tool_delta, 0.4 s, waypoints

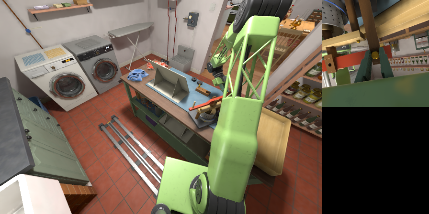R 498 566 585, 32 49 -81, 93 0 37, 20. Base. Camera 766, 0 78 63, 100 0 0

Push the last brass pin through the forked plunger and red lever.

R504500493500500500508 B500500500
